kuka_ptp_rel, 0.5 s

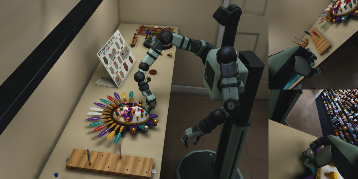R joints 117 7 16 86 -23 -49 -106, 460 -69 64, 2 0 -100, -57 82 -1, 38, tips 13 14 105, 20 64 106, 5 64 105, -8 34 55. L joints 158 10 -70 123 -57 -17 -49, 353 438 240, 0 1 -100, -98 18 0, 27, tips 13 -20 104, 18 -58 105, 3 -59 105, -10 -59 102. Torso joints 773. Base. Camera 708 1356 1249, -8 -80 -59, -99 11 -1

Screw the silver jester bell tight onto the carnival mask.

R: PTP_REL {A1 -5.00, A2 -16.17, A3 -9.06, A4 -17.33, A5 -11.66, A6 -25.05, A7 -24.76}
L: PTP_REL {A1 0.08, A2 -0.23, A3 -0.04, A4 0.24, A5 0.00, A6 0.03, A7 -0.05}
L: GRIP(26.3)
